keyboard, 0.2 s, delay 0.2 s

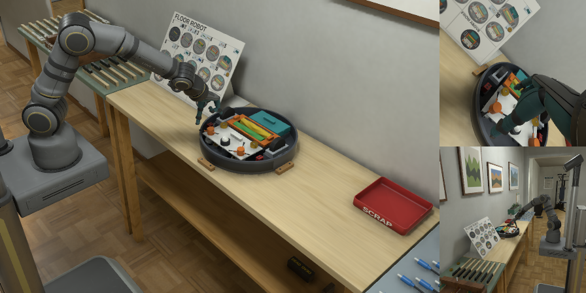R -28 799 1264, 0 100 0, 77 0 64, 59, tips 13 -10 103, 13 88 104, 5 37 62. Base. Camera 922, 0 59 81, 100 -1 0

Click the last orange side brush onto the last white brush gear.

> a11 r19 s11
